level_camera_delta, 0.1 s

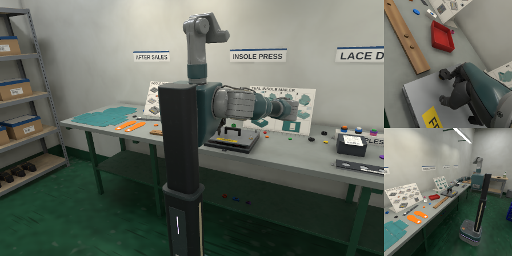R 132 533 1331, 1 100 1, -11 -1 99, 31, tips 14 17 124, 13 83 126, 6 43 74, -10 40 66, -21 40 59. Base. Camera 603, -2 35 93, 100 4 0

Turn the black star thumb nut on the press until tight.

R485501484499499500495t500500500i502490499m500500500r500500500l500499500 B500500499
